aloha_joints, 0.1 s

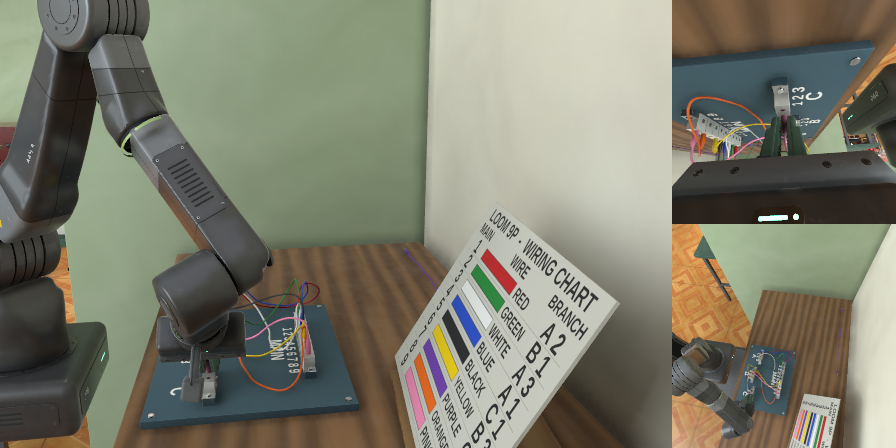R joints 40 44 93 33 76 -147, 371 -175 60, 1 68 -73, -100 1 0, 7. Torso joints 398. Base. Camera 428 -1018 479, 15 96 -25, 99 -16 -1
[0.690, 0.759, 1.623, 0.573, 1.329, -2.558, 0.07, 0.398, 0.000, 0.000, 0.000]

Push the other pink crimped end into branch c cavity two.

[0.684, 0.752, 1.629, 0.567, 1.316, -2.551, 0.18, 0.397, 0.000, 0.000, 0.000]
